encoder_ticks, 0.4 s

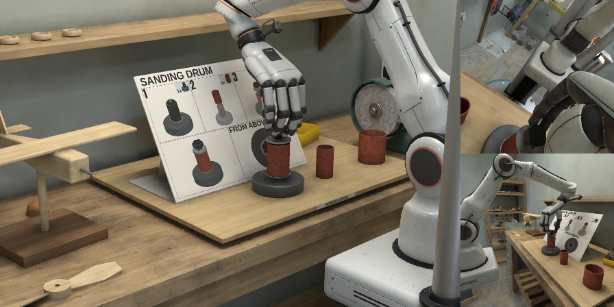R joints 3 28 79 -56 142 124, 530 -53 178, 0 -1 -100, -100 5 0, 33, tips 19 37 177, 30 90 178, 6 92 178, -18 85 173, -39 88 155. Torso joints 517. Base. Camera -655 1157 660, 71 -63 -31, -66 -75 0
2087,2366,2947,1407,3665,3456,33,19,37,177,30,90,178,6,92,178,-18,85,173,-39,88,155,517,0,0,2048

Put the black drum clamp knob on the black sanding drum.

2144,2370,2946,1549,3642,3654,18,23,63,170,29,78,175,7,81,174,-18,85,173,-39,88,155,517,0,0,2048
